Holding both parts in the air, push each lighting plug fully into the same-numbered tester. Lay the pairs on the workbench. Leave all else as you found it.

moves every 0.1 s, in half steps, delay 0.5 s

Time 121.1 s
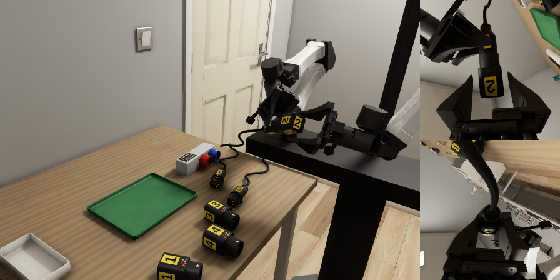C524 R554593483503528404583553518040 L564588474406482528467570436075

R342524532506546484500 L479532500371494517500
R335530537509550481500 L479532500371494517500
R330536543511552478500 L480534499371492517500
R329544547512554474500 L480534499371494517500
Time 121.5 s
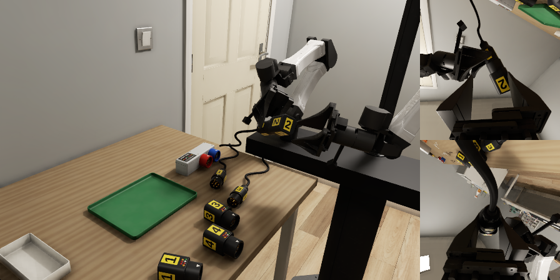C524 R546595485496530405586550512040 L568594479407486535463534414075

R331550551514556472500 L480532499371494517500
R332554553515558471500 L480528499369494519500
R334556554516558469500 L480528499369494519500
R335558555516558466500 L480526499371494517500
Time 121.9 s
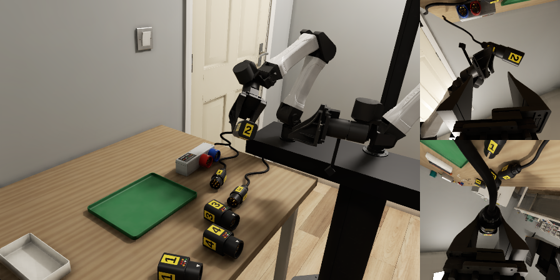C524 R525602491480538410592539495040 L565596482408496539463479410075

R339560556516558466500 L480520501375494518500
R342560556516556466500 L482516503381496518500
R352560554515554468500 L483512504392496517500
R362558549514548472500 L483506504408496518500
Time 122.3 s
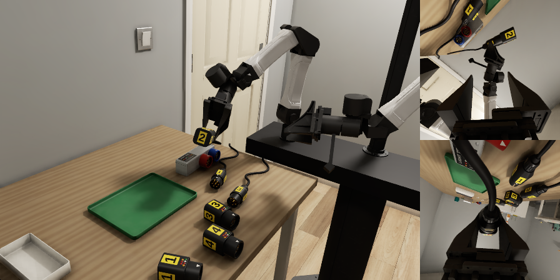C524 R500610498464549421593526473040 L562599485407507537469431435075

R379558541510540479500 L486502504427496516500
R400562529508532488500 L489500504447496512500
R428564519504522495500 L492496501
R457568510501512498500
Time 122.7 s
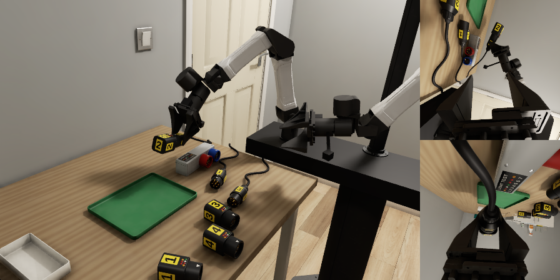C524 R478617505453559434587517454040 L560601487406516530476406475075

R478560504500506500500 L495492496489498506500
R487546499499502502500
R489528498
R487514497498502506500
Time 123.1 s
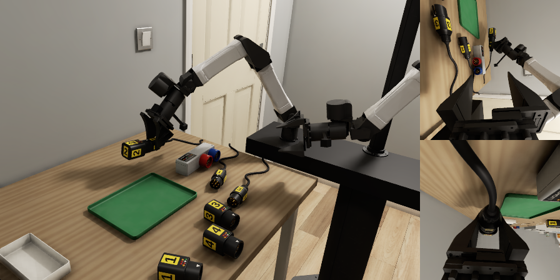C524 R455625511447567448577511437040 L558604489405520523483403515075

R487502497
hold
hold
hold
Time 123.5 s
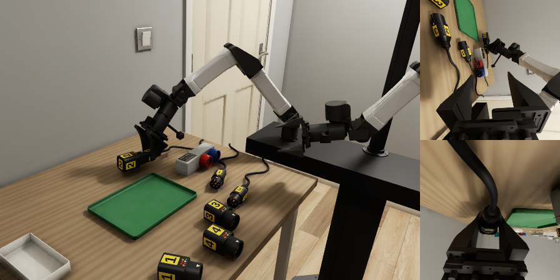C524 R451637513448572453573509433040 L557604490404520520485404525075

R486492498498502506518
hold
hold
hold
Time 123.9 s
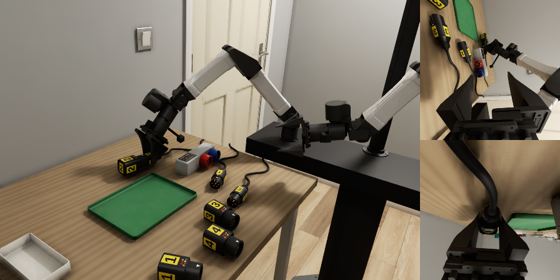C524 R451640513449572453573508432040 L557604490404520520486404525075

R505486507500500500500 L507492492499500504500
R524466521504498493500 L520488483500504506500
R544438517512490489517 L539484468500506506500
R558414495525476490500 L555478452
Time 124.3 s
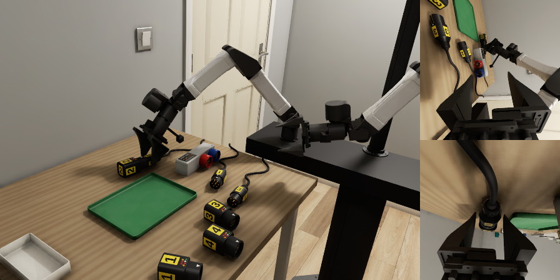C524 R450639513448571453573509432058 L557604490404520520486404525075

R568420453536460492500 L560474443
R572446411548446494500 L560480443499506507500
R580474381552436495500 L551484451
R585492372555430495500 L540486463499504504500
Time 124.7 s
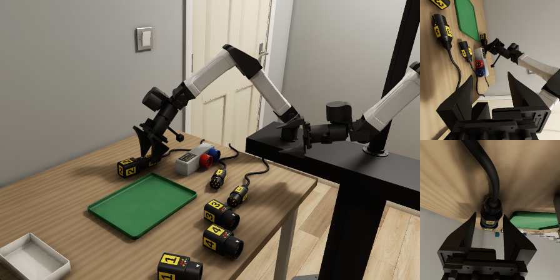C524 R450638514447571453573509432058 L558604489404520520485404525075

R590504372556428496500 L525486477
R598508376557426499500 L514486491
R604510381555424500500 L507488498
R610512389556424503500
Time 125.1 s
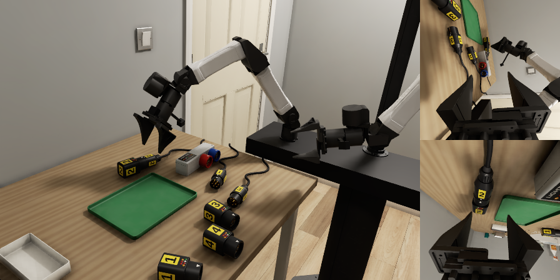C524 R457623504455576454583518448075 L568604478404520520485404525075

R616514394554422505500 L502490504499502504500
R624516401554422508500
R630518406553420509500
R634520410552420511500
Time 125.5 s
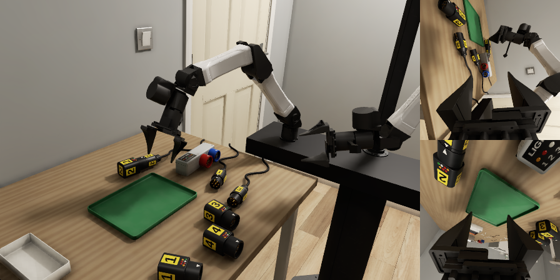C524 R468621480468585458595528484075 L572604474404520520485404525075

R633520414549420514500
R631518420545422515500
R613522431536434513500
R583530448526450512500
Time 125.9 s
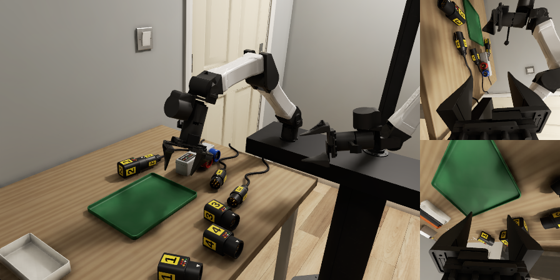C524 R484622459478592467591531526075 L572604474404520521485404525075

R550536470516468509500
R524532491
R506522500
hold
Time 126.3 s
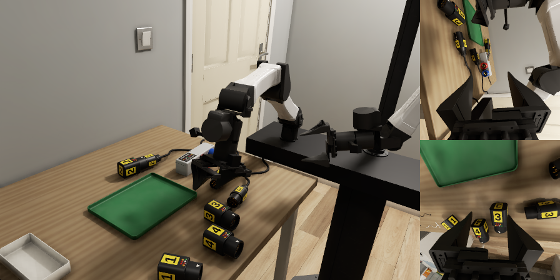C524 R505624442483596477572528564075 L572604474404520521485404525075

hold
hold
hold
R496514483494500500500
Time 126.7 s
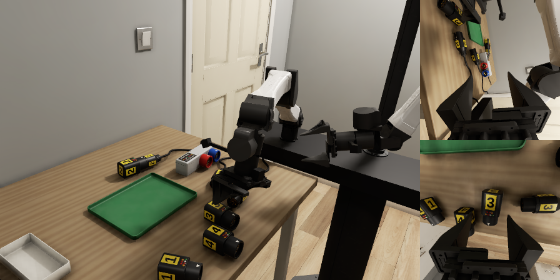C524 R515630437484597484559522578075 L572604474404520521485404525075

R497536476491502498500
R495556475
R494566479494500498500
R495560485
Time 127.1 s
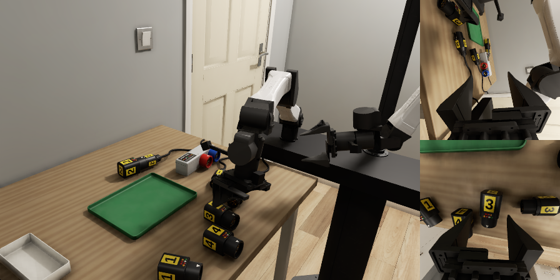C524 R515631437484597484558523578075 L572604474404520521485404525075

R494546489497498497500
R495530490
hold
hold
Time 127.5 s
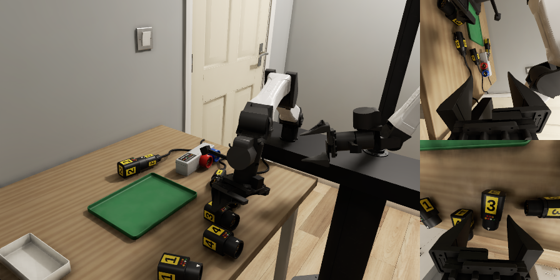C524 R514634436484597483558523578075 L572604474404520521485404525075

R500504494497498500460
R498504496500498500460
R500504497500498500460
R498504496500498500490
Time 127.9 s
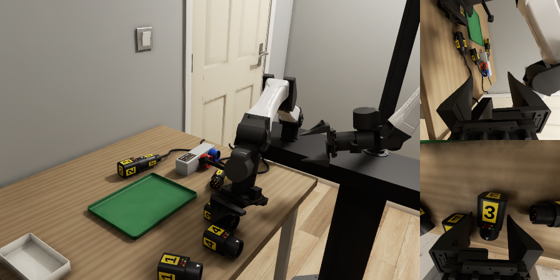C524 R514642435485597483559523578075 L572604474404520521485404525075

R500504500500498500490
R500506500500498500490
hold
hold
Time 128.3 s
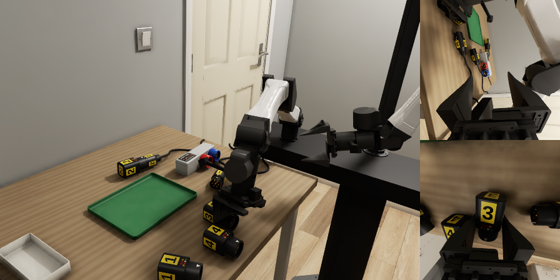C524 R514642434485597482559523578054 L572604474404520521485404525075

hold
hold
R506476511503504497500 L494488489499480507500
R514444523505512494500 L487488478501460511500
R533410545504534490500 L482490479500442516500
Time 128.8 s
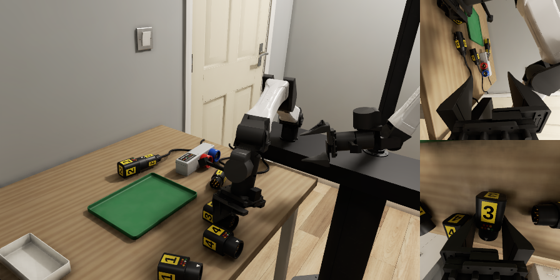C524 R514642434485597482558524578053 L572604474404520521485404525075

R554390566502558483490 L482494481500432516500
R573392587498586477490 L484496488500434516500
R586410602497606470490 L486496495498442514500
R597426611496618468500 L489498501499456513500
R599434615496624465500 L492500503
R601436612495626466500 L494498500
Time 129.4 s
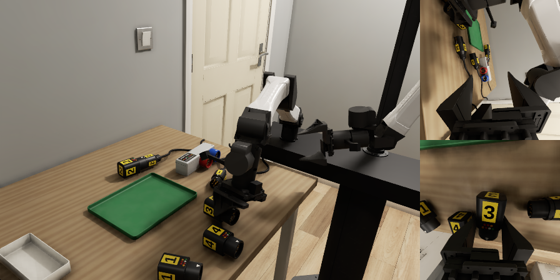C524 R515635436485597482563524574052 L570604475402517509485404524075

R601436607495626466500
R596438600494620468500
R591444590494612471500
R586460572491590476500
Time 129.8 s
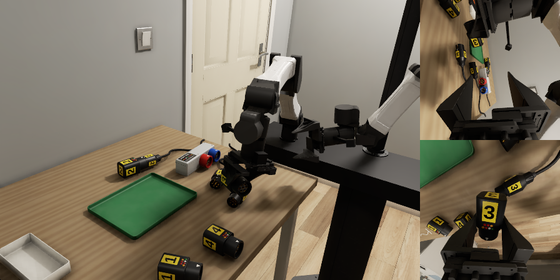C524 R526620449489598485590516541052 L566604477402512487485404522075

R580480554492566485500
R565498538494540492500
R545510521496520499500
R526510507
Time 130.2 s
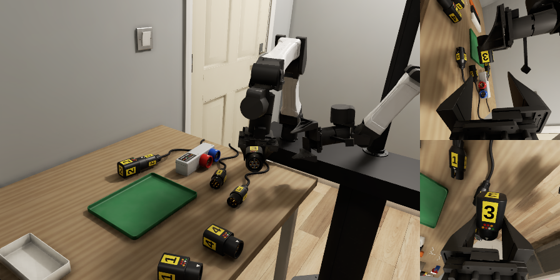C524 R539611465495599487599503487052 L566604478402511481485403522075

hold
hold
hold
L482504508505500504497
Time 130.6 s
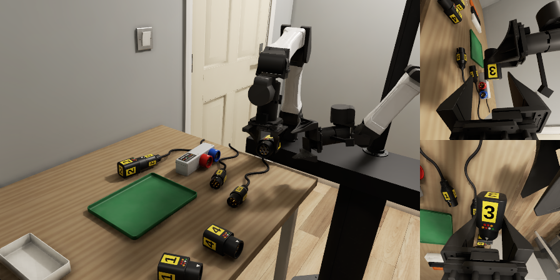C524 R549607475499599487591496459052 L566604478402511481485404522075

R497496497499502502500 L463510518506502505500
L444520525505504504500
L434526527503504500500
L435526526
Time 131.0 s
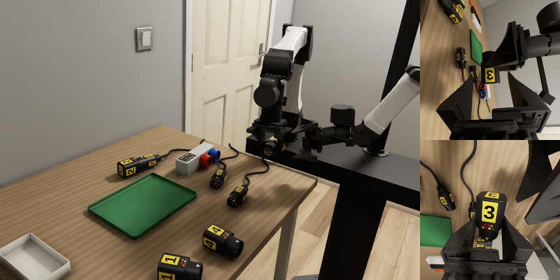C524 R553609476499599486590495457052 L566604478402511481485404522075

L442524524
L454522519
L467518514501500496500
L479514508
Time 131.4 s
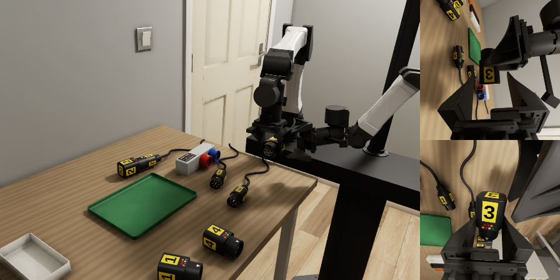C524 R552609476498599486590495456052 L561605480402509481488403520072

hold
hold
L499510502500500497460
L499510502500500497460
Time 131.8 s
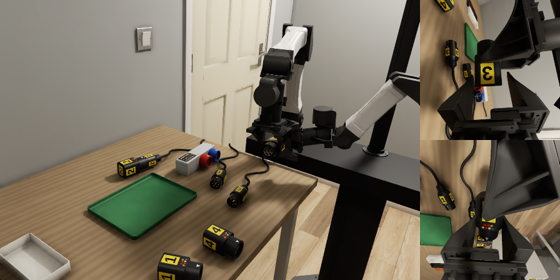C524 R552609476498599485590495456052 L552607483402508482489403520072

L500510500500500497460
L499506502500500497490
L500506500500500497490
L499506502500500497490
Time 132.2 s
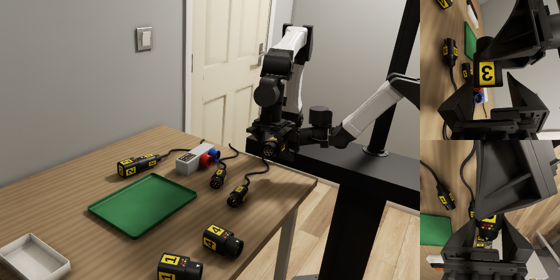C524 R552609476498599485590495456052 L550607484402508482488403520068

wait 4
R500498500499502502522
hold
hold
hold
R492498488
R479494469499498502500
R459488432493498505489
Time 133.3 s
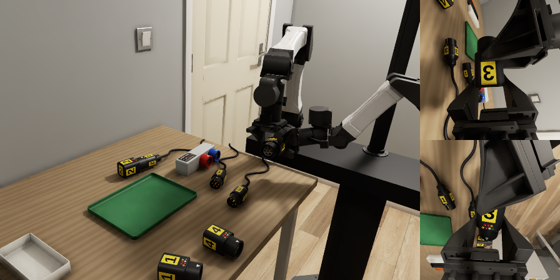C524 R552609476498599485590495457052 L550607484402509482488403520050

R436484391485496508500
R415492370473496516500 L511498499511500502500
R393512370462496525500 L530496497533500502500
R394534402458498533500 L558494492555498500500
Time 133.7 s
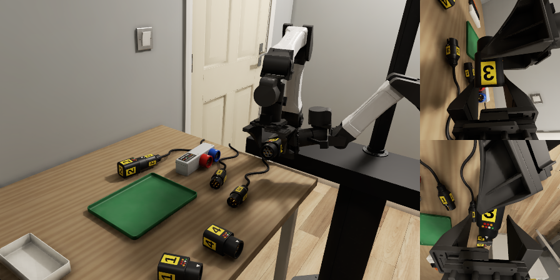C524 R552609476498599485590495456074 L550608484402510482486403520050

R410548445457498534500 L583488490581496499500
R428556485460498534500 L592488492595494495500
R443556517463498534500 L589492495603494492500
R454556526465498531500 L565492501597496492500
